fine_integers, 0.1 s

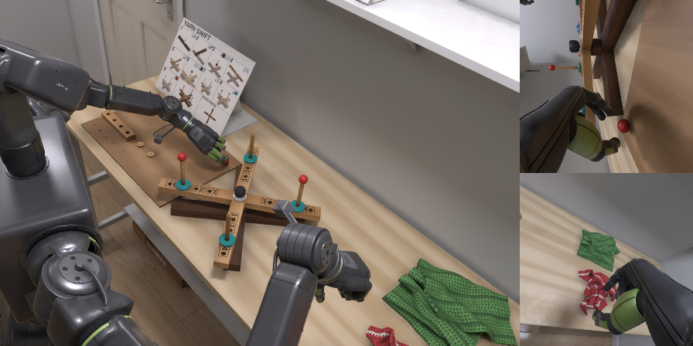R 460 -341 320, -1 0 -100, 100 -4 -1, 22, tips 15 21 124, 15 73 125, 7 44 74, -9 40 66, -21 39 59. L 551 370 55, 72 -5 -69, -1 100 -8, 36, tips 15 -21 124, 24 -73 126, 7 -73 125, -10 -40 66, -21 -39 59. Base. Camera 74 -659 1023, 39 63 -67, 89 -45 9
46009,-34125,31964,-22626,-21730,83,2201,1487,2123,12433,1527,7252,12543,659,4396,7377,-948,3982,6598,-2129,3878,5935,55125,37028,5523,-518,23381,-876,3644,1487,-2124,12435,2372,-7258,12569,661,-7279,12493,-963,-3984,6594,-2137,-3923,5940,0,0,0

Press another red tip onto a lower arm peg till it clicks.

46017,-34117,31959,-22619,-21723,71,2165,1552,2158,12436,1516,7270,12540,655,4405,7366,-949,3984,6612,-2151,3887,5877,55278,36968,5204,-517,23384,-877,3584,1485,-2088,12429,2372,-7158,12569,661,-7179,12493,-969,-3984,6577,-2108,-3927,5905,5,-10,-1
